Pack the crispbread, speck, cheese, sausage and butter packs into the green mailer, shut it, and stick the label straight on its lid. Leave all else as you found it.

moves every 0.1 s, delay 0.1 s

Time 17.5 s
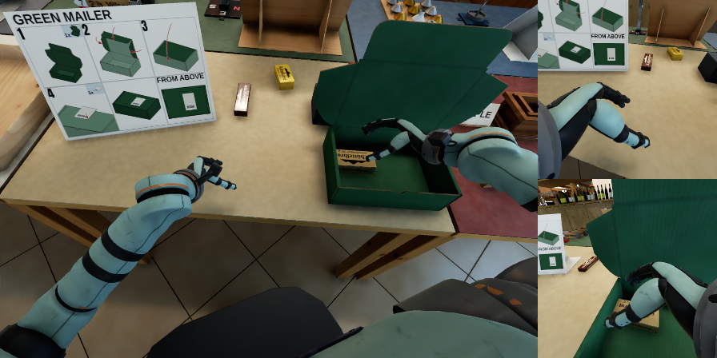C558 R562600343426567510513500599070t513498604i517581605m503581605e631564253 L478618331562573529555486418067t512500605i518421607m504421605e418609246 E479550

L450491487495485502500t501476499i500510501m500509499e489502485
L450490487495485503500m500506500e490501486
L451491487496485503500t500513499i500496497m500495500e491500487
L451492487496485503500e492501488
L450492487495485503500i500490497m500493500e493500491
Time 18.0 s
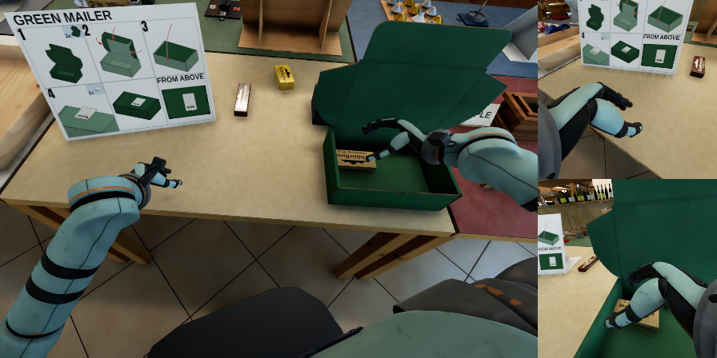C558 R562600343426567510513500599070t513498604i517581605m503581605e631564253 L448613324548578540578483440048t513487605i517428608m504425605e410611235 E479550

L450493488495484503500e494499492
L450493488495484503500i500498500e494499493
L450493487495484503500e495499494
L450494487495484503500e495499496
L450495488495484503500e495498497
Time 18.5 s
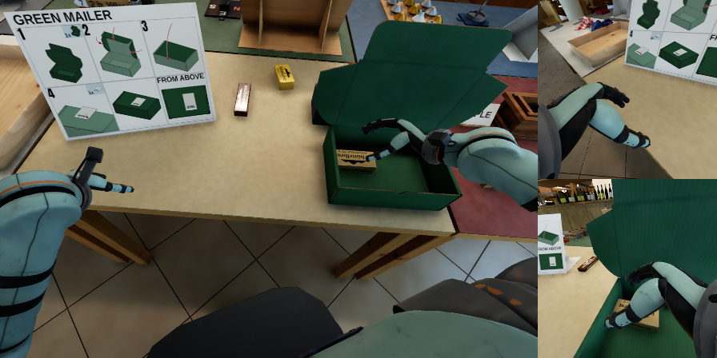C558 R562600343426567510513500599070t513498604i517581605m503581605e631564253 L423610318533584544591483464068t513501605i517420606m504421605e407610232 E479550

L454496489495485502500e496498499
L459496490496486502500e496497500
L470497493497490502500
L482497495498494502500
L491498497
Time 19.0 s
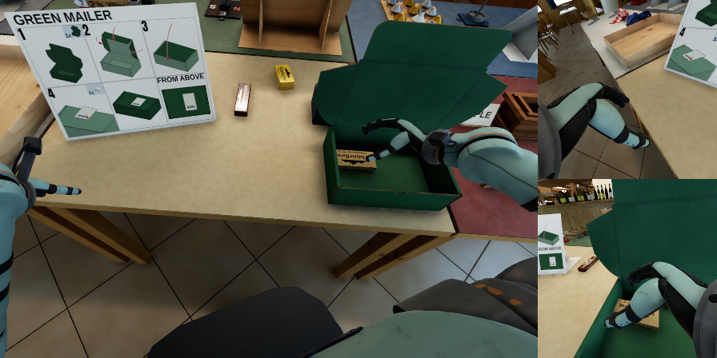C558 R562600343426567510513500599070t513498604i517581605m503581605e631564253 L400608313519588544598484489068t513501605i517420606m503421605e405609230 E479550

L497499499500499500500
hold
hold
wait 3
L501499499
hold
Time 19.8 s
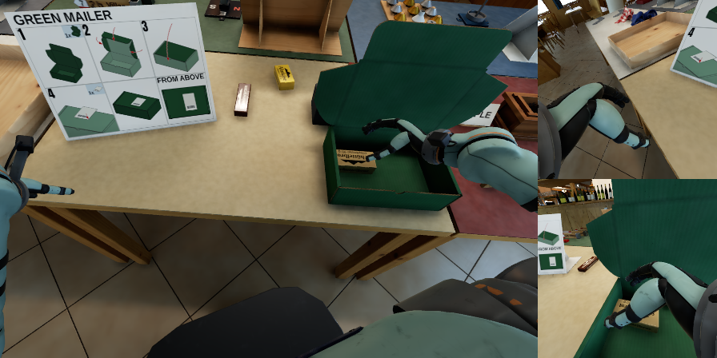C558 R562600343426567510513500599070t513498604i517581605m503581605e631564253 L398608313517588544598485492068t513501605i517420606m503421605e405609231 E479550

hold
hold
B501499497
B505496489
R500499499 B510492477
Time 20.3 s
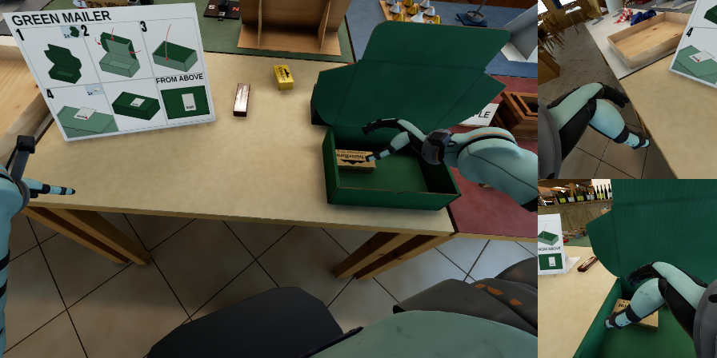C557 R562599343426567510513499599070t513498604i517581605m503581605e631564254 L398608313518588544598485492068t513501605i517420606m503421605e405609232 E479550

B514488464
B519484453
B523480444
B525477436
B527474430
